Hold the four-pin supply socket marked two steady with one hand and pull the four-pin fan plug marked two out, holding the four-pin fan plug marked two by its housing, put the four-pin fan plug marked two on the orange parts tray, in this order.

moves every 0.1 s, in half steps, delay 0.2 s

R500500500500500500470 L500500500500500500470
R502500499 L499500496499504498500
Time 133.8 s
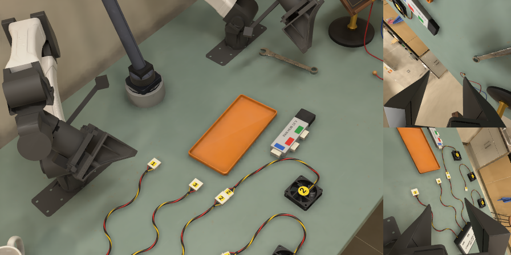C551 R457705400571570491542448425075 L557716483560554441524559577075

R506500498502498501500 L495498491501508498500
R513502496504496505500 L488498478504518493500
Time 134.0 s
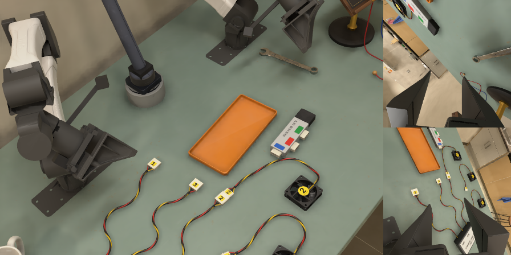C551 R457705400571570491542448425062 L557716483560554440524559577059

R523504492507494509500 L479498462505530488500
R531504485509492510500 L470496446508540483500
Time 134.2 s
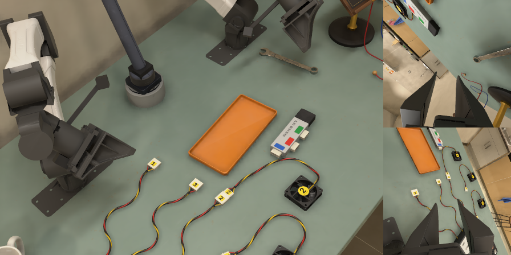C551 R458705401571570493542449425045 L557716482558554439526558577045

R539506475510490512500 L462498432509548481500
R546508471510490512500 L455498421511554480500
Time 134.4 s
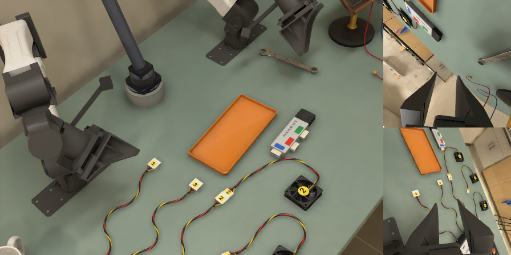C551 R460705401569572498546453425045 L554716478553553434537556574045

R550512471510490512500 L456496415511556478500
R551516475510490512500 L457492412508554477500
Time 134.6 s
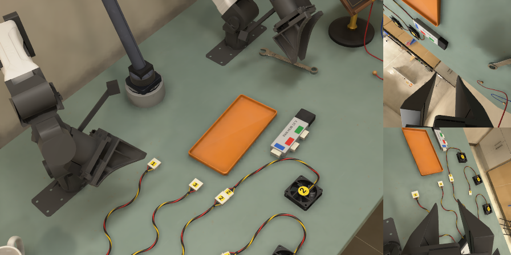C551 R464707398565576505553460425045 L548717469541553426556549567045

R551518475510490512500 L454488411506554478500
R549518474509492510500 L455492413507552479500
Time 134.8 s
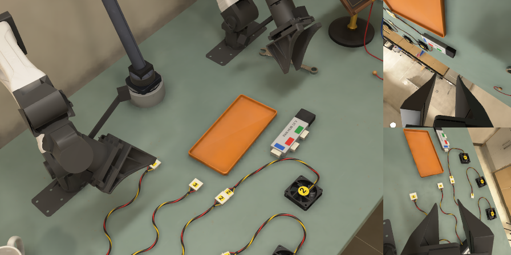C551 R469709396562578511558465426045 L543717461531553421570543557045

R548520472509492510500 L454492409507552479500
R546520473507490510500 L451496406507554479500
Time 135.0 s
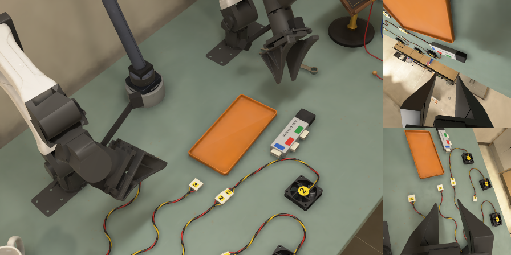C551 R472710395559579515560469426045 L539717456523554419579539548045

R548522472507490510500 L449498406507554479500
R547524476507488510500 L448504409507554479500
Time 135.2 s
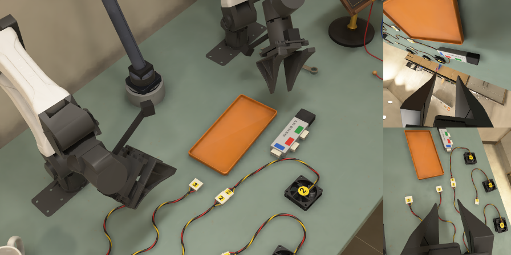C551 R476712393556580521564474427045 L535718447512556418588532535045

R547530481507488510500 L448506409507556481500
R544530486507488510500 L451508412509558481500
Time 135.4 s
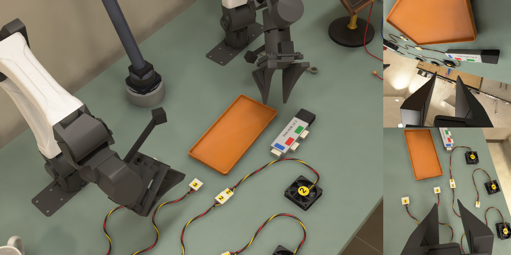C551 R481715391551582527568481429045 L529719437499558419596523515045

R540532489509488510500 L449512415511560480500
R541534491509486510500 L445520422511560480500
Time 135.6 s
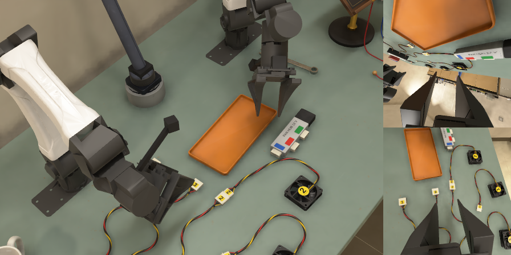C551 R484717390547583531570486430045 L525719430491560420598518502045

R540536493509486510500 L445528430514560482500
R537534498508488508500 L448532442516558481500
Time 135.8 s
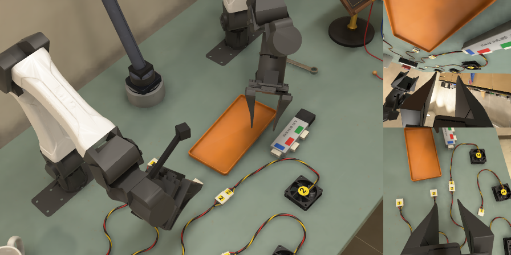C551 R487720389543583535573491432045 L521720422480563425598511483045

R530534502508488508500 L454530448516556483500
R524530506 L462530461513548486500
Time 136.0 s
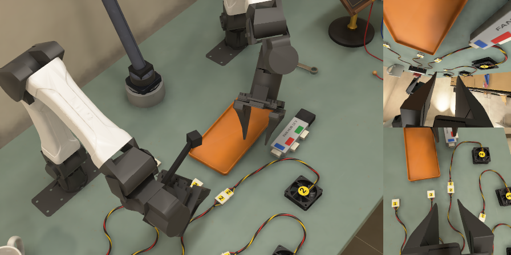C551 R491724388538583540576496435045 L516722415471567432594505465045

R521526507 L468534467510534491500
R517520508 L473534476507522496500
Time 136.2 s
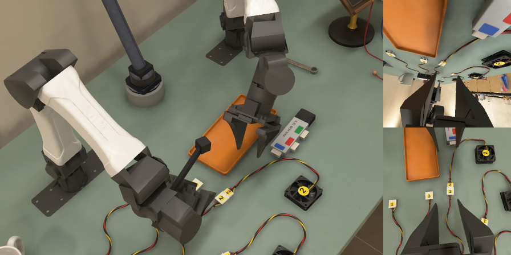C551 R493727388535583543578500438045 L512725410464572440586501449045

R512520507502498499500 L476530482
R507520509 L482524488
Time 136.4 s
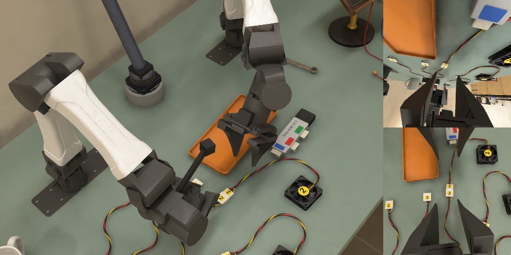C551 R495728389535583543579499438045 L510728407461574445581499442045

R503518510 L487518491
R502514508 L491512490
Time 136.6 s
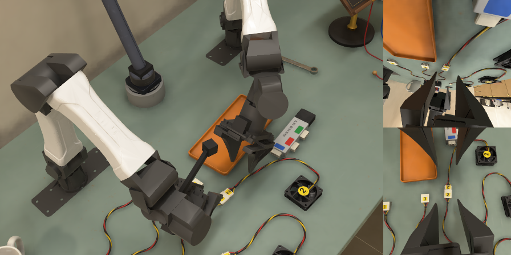C551 R496730389535583543579499439045 L508730406460575447580500439045

L493506491
hold
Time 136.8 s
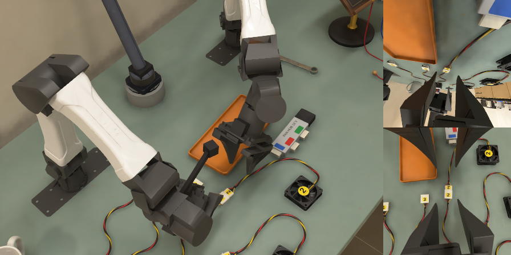C551 R496731389535583543579499439045 L508732406460575448579500439045

hold
R507514509505502503500 L487506485498498501500
R514520513507502504500 L481510476498496501500
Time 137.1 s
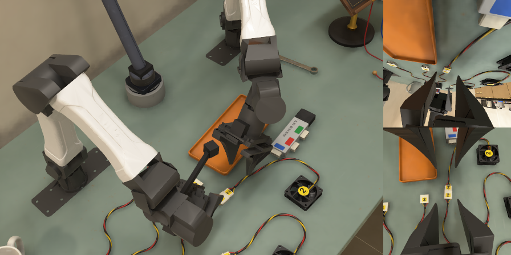C551 R496731389535583543579499439045 L508732406460575448579500439045

R517530516510504506500 L474518468498494501500
R519536517510506507500 L472524460496492501500
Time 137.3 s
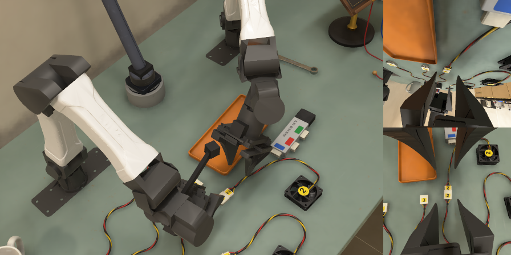C551 R497732389534583544579500438045 L507732405460575448580500440045

R519538517513506509500 L474526458496490501500
R515538517513506509500 L477526461496490501500
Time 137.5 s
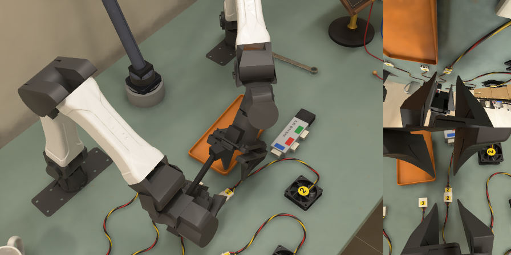C551 R498734391533583545578503437045 L504734403461575447581501441045

R512534513 L483524467496492501500
R511526509 L489524476
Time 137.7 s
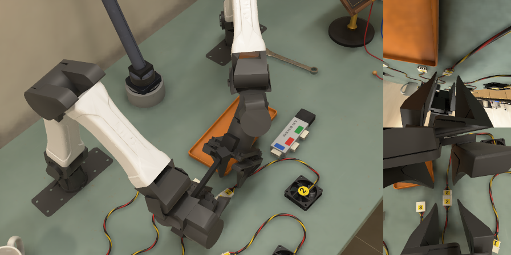C551 R500738392532582548577508436045 L502737400462575445583501443045

R505520509 L494522485
R500516508 L496520493500498500500
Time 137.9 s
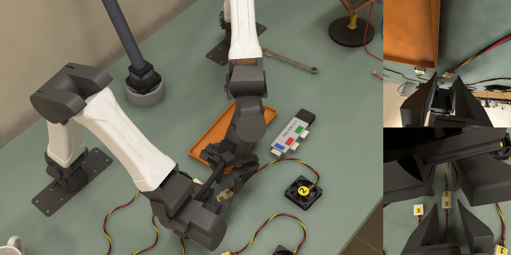C551 R501740392532582548576509435045 L500739398462574444584501445045

R498512507 L497516497
L500516500
